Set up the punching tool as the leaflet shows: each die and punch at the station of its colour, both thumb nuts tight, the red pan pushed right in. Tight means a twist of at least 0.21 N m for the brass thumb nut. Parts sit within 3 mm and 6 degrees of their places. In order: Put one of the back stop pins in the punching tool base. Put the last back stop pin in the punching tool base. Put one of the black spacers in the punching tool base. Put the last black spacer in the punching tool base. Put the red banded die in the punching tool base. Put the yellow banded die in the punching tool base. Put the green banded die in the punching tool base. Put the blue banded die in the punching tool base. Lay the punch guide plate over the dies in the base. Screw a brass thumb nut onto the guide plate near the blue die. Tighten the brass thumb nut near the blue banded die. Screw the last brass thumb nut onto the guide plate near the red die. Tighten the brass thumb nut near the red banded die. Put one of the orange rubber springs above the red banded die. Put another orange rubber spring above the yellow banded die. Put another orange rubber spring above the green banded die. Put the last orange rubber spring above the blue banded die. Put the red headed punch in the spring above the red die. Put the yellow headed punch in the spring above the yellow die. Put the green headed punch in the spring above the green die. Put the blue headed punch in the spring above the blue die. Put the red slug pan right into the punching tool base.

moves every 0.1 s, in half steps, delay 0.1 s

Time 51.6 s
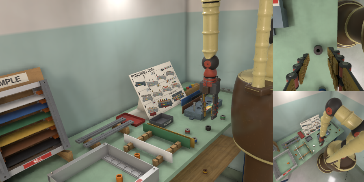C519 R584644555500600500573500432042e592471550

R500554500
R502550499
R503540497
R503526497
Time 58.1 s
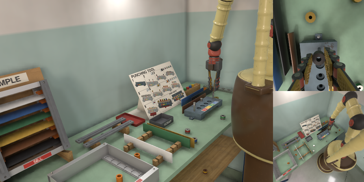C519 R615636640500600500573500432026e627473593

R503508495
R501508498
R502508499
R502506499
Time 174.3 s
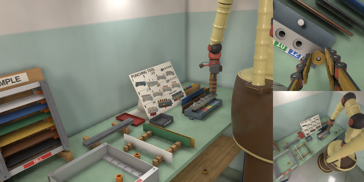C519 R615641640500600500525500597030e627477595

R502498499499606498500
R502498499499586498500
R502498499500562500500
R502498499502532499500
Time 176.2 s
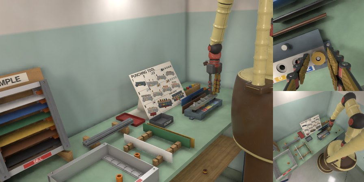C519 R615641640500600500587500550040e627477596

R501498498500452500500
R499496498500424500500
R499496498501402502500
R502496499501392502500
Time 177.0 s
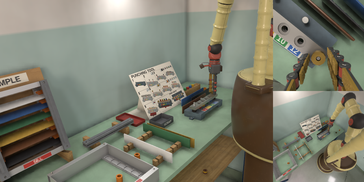C519 R615641640500600500491500600040e627477595

R499498498501388502500
R501498498500390500500
R501496498500390500500
R502496499501390502500
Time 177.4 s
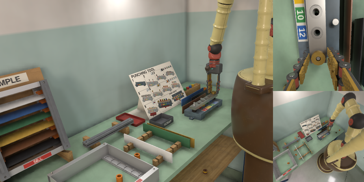C519 R615641640500600500421500561040e627477595

R502496499501390502500
R501498498500388500500
R501496498500388500500
R501496498500390500500
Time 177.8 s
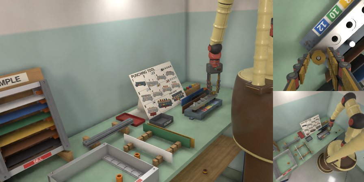C519 R615641640500600500404500472040e627477595

R502496499501390502500
R501498498501388502500
R501498498501388502500
R500498500500390500500
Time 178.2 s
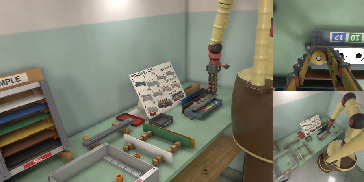C519 R615641640500600500446500416040e627477595

R500496500500390500500
R501496498500388500500
R501496498501390502500
R501498498501390502500
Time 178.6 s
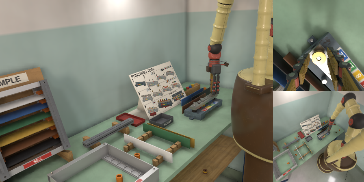C519 R615641640500600500526499403040e627477595

R501498498501390502500
R499496498501388502500
R500496500501392502500
R502496499502414499500
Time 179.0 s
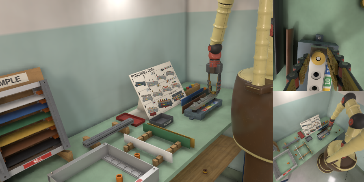C519 R615641640500600500588500453040e627477595

R501498498502440499500
R501498496500468500500
hold
hold
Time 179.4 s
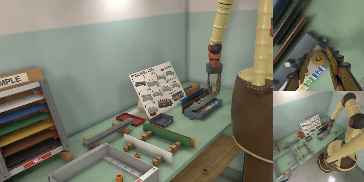C519 R615641640500600500600500500040e627477595

hold
R499496498500500500460
hold
hold
hold
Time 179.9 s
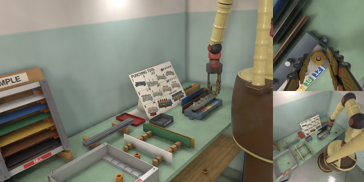C519 R615641640500600500600500500039e627477595

hold
hold
hold
hold
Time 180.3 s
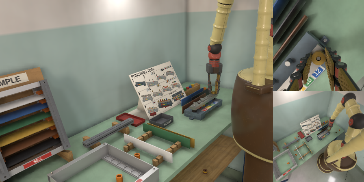C519 R615641640500600500600500500031e627477595

hold
hold
R502498499500522500500
R502498499500548500500
R502498499500576500500
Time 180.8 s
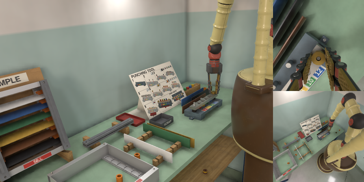C519 R615641640500600500599500489030e627477595

R502498499500598500500
R501498498500608500500
R501498498499610498500
R501498498499610498500
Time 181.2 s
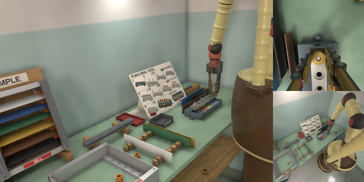C519 R615641640500600500559500419030e627477595

R501498498499610498500
R501498498499610498500
R501498498499612498500
R500498500500612500500
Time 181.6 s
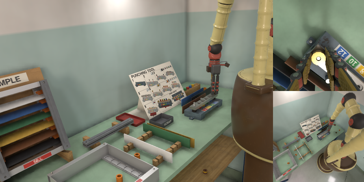C519 R615641640500600500492500400030e627477595

R500498500500610500500
R500498500500610500500
R500498500500612500500
R500498500500612500500
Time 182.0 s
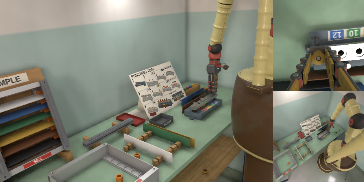C519 R615641640500600500421500439030e627477595

R500498500500610500500
R500498500500610500500
R500498500499612498500
R500498500499612498500
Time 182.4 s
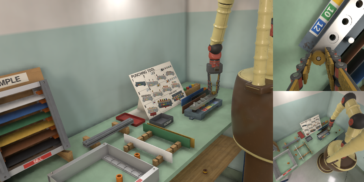C519 R615641640499600500401500517030e627477595

R500498500501610498500
R500498500501610498500
R500498500499610498500
R502498499500610500500
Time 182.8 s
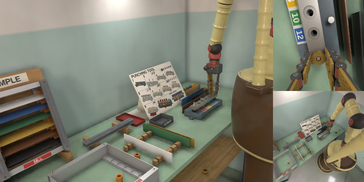C519 R615641640500600500445500584030e627477595

R502498499500612500500
R502498499499612498500
R502498499499610498500
R502498499500610500500
